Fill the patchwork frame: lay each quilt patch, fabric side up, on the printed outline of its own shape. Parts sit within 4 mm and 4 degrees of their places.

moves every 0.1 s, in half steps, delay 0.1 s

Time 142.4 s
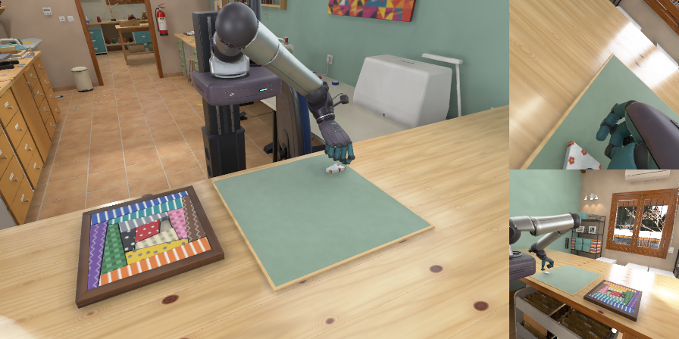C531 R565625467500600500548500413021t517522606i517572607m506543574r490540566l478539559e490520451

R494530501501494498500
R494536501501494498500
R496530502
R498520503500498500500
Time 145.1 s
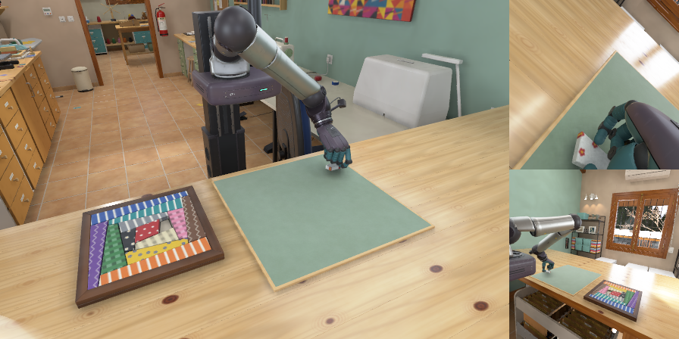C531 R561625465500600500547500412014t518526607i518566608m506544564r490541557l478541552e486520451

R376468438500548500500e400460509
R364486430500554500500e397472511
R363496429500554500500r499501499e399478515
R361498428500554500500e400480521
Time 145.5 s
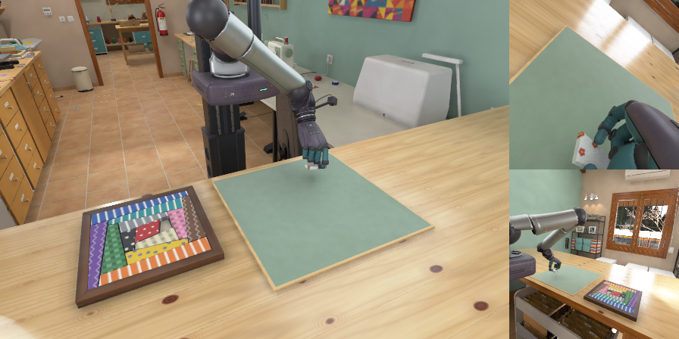C531 R539621454501600500519500402014t518526607i518566608m506545563r490542556l478542551e468514452

R361498428499556502500e403480525
R361498428499556502500e407482529
R361500428499556502500e413482534
R361500428500554500500e419482537
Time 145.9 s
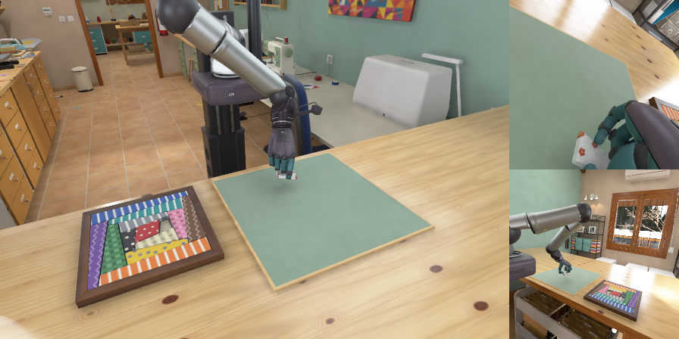C531 R516621441500600500487500401014t518526607i518566608m506545563r490542556l478542551e452511457

R363500429500554500500e425484538
R363498429500556500500e430486537
R362498431499556502500e437490537
R361498428499556502500e447494533
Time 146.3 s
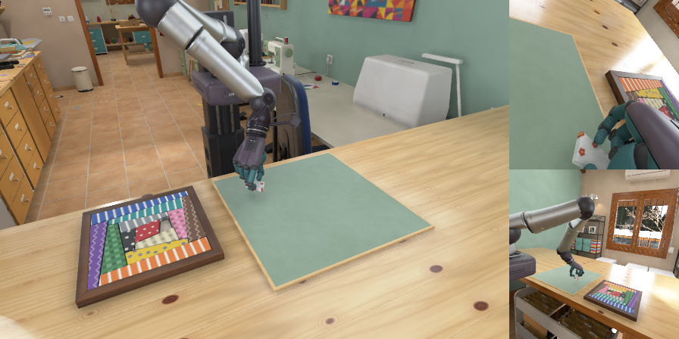C531 R492621429501600500455500411014t518526607i518566608m506545563r490542556l478542551e439508464

R363498429499554502500e453498530
R363498429499554502500e458502526
R363498429499554502500e463506522
R363498429500556500500e466514517
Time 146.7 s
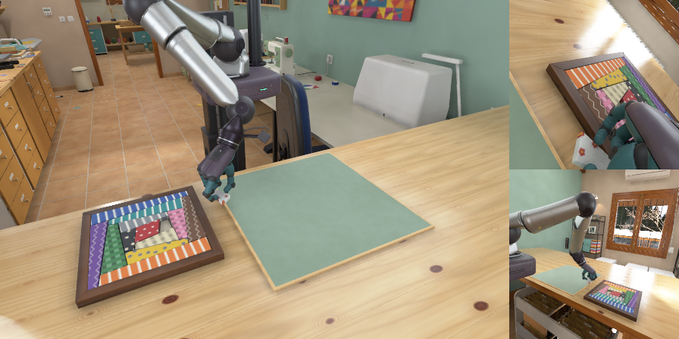C531 R469621416500600500429500430014t518526607i518566608m506545563r490542556l478542551e431508469

R363500429500556500500e472520511
R366502431500554500500e476528504
R389512443499544502500e483534497
R417520459499532502500
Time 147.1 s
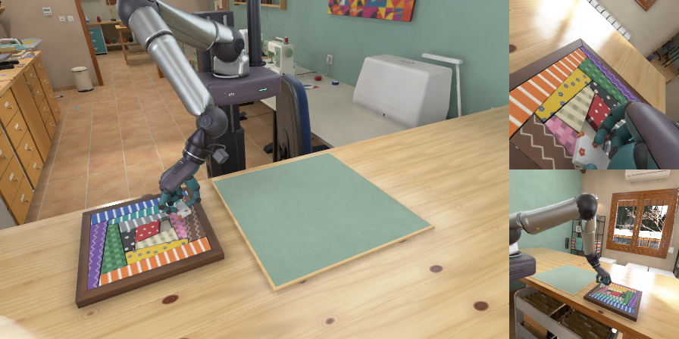C531 R446622404500600500411500455014t518526607i518566608m506545563r490542556l478542551e427512470

R453520478499518502500
hold
hold
hold
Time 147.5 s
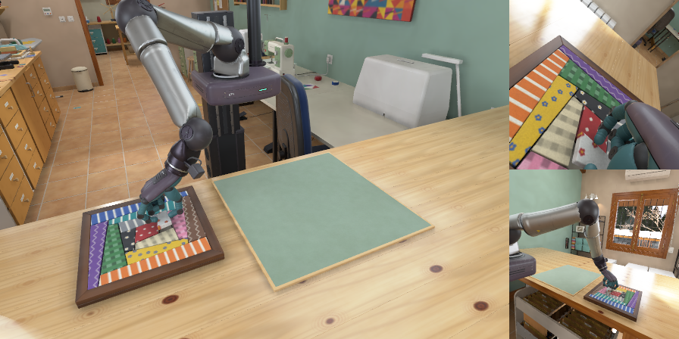C531 R440625401500600500407500462014t518526607i518566608m506545563r490542556l478542551e426516469

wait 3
R502498504
hold
R503498502
hold
hold
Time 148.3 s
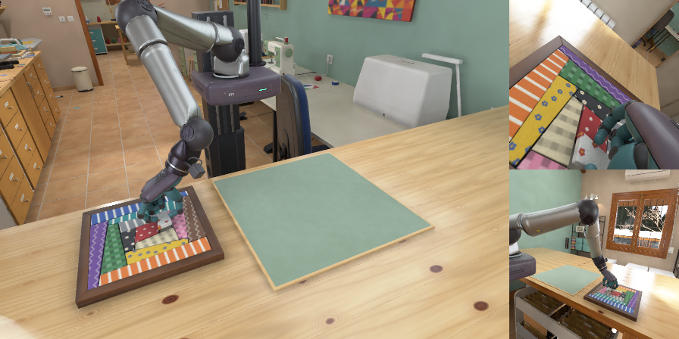C531 R440625401500600500407500462014t518526607i518566608m506545563r490542556l478542551e426516469

hold
R499504506489502495500
R496508510479502492500
R496510510479502492500
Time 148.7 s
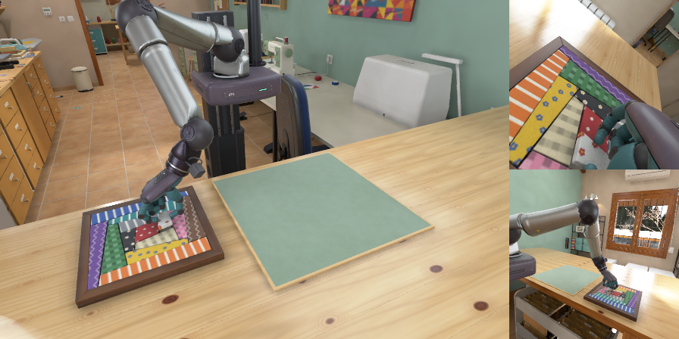C531 R440626401502600495407500463014t518526607i518566608m506545563r490542556l478542551e425516470

R498510508489500495500
R499510506
R500508507
R499506509
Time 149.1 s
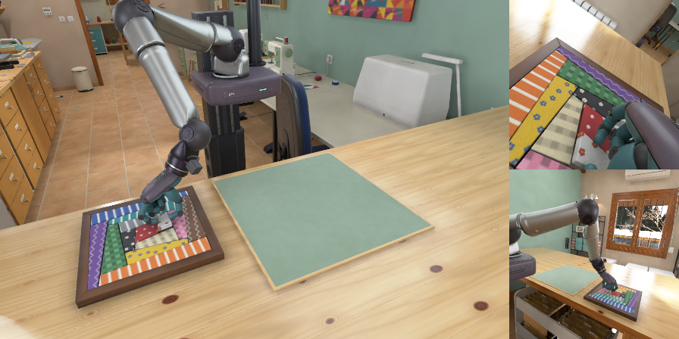C531 R440628402504599490407500463014t518526607i518566608m506545563r490542556l478542551e423516471

R499504509
R499508506506500501500
R499510502513500506500
R501510498517500506500
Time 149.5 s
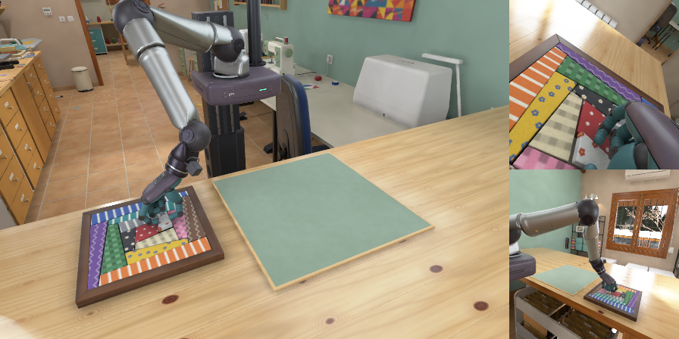C531 R439629403503600493407500463014t518526607i518566608m506545563r490542556l478542551e424517470

R504506498516502505500
R503502499510502504500
R502500501
hold
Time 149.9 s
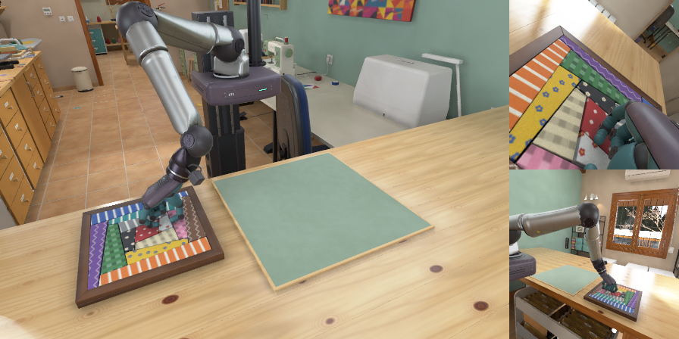C531 R440630402500600500407500464014t518526607i518566608m506545563r490542556l478542551e426519468

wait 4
R498500503
hold
hold
Rt500502499i500496498
Rt500500499i500500501
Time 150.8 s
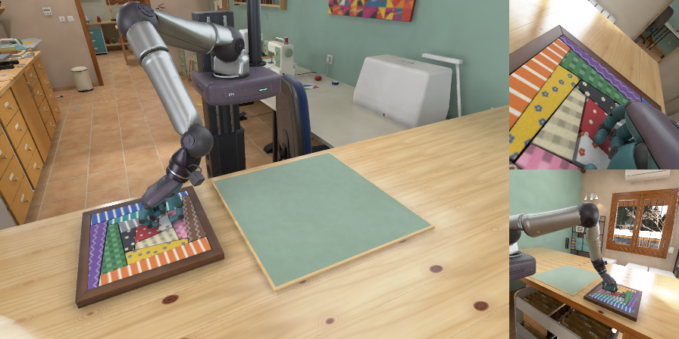C531 R439630402500600500407500464014t518526607i518566608m506545563r490542556l478542551e426519468

Rt500498500i500502500
Rt500496500i500504500
Rt500497500
Rt500499500
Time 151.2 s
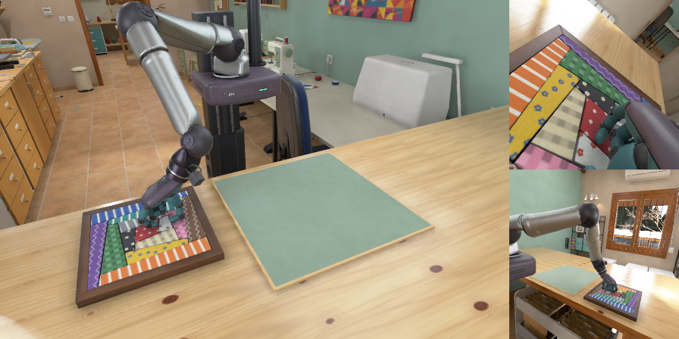C531 R439630402500600500407500464019t518523607i518569608m506545563r490542556l478542551e426519468

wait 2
R499472506
R497442512i500502501
R492412521m500499503r500499502l500499502e486440538
R489400533t499495500i499506500m500499507r500499504l501498503
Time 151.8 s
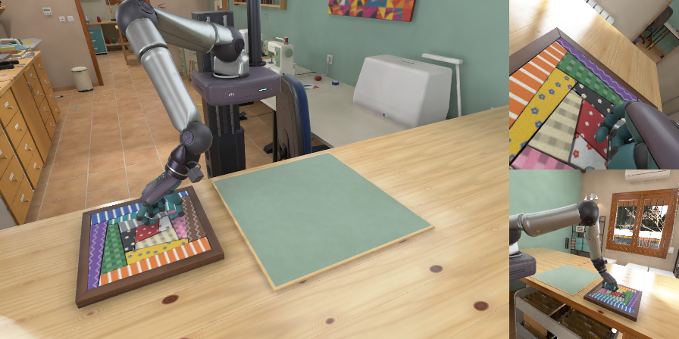C531 R439625403500600500407500464019t518523607i518571608m506545563r490542556l478542551e425513471

R482398548t498488508i498515511m500499509l501498506
R478400559t498485515i498515517r500499506l500499504
R472410572t499485516i499510513m500500504
R466424585t501492509i500503505m500500503r500499505l500500502e485422589
